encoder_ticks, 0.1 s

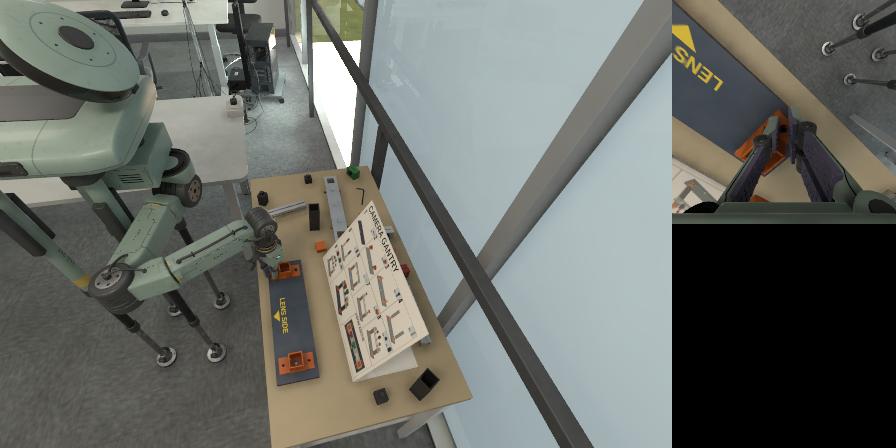R joints 106 92 -82 134 96 -94 -18, 492 -214 39, 0 0 -100, -73 68 0, 11. Torso joints 621. Base. Camera 587 -794 939, 12 64 -76, 99 -14 4
3256,3092,1110,3578,3145,978,1841,11,621,0,0,2048

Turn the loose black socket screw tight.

3259,3104,1105,3582,3150,991,2036,0,621,0,0,2048
